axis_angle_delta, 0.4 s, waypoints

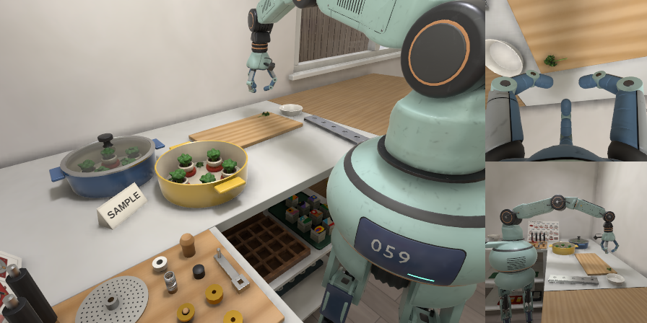R -423 -597 131, -6 -10 -99, 52 -85 5, 43, tips 0 -30 133, 25 15 133, -25 14 133. Base. Camera 481 -28 395, -71 -52 -48, -57 82 -4

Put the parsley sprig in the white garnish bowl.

position: -4.1 0.9 -6.6; rotation: 0.03 0.60 0.80 1.8; gripper: 4.3; thumb: 0.0 0.0 0.0; index: 0.0 0.0 0.0; middle: 0.0 0.0 0.0
base: 0.0 0.0 0.0
